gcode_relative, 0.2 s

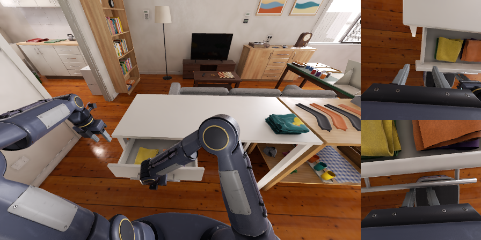R 305 137 753, 17 0 -99, 0 -100 0, 26. L 417 409 961, 10 -9 -99, 0 -100 9, 56. Base. Camera 56 6 1427, 75 4 -66, 5 -100 0

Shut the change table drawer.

T1 G91 G1 X14.4 Y-0.4 Z-0.7 A0.1 B-2.2 C0.0 S25.9
T2 G91 G1 X-0.4 Y-0.1 Z0.2
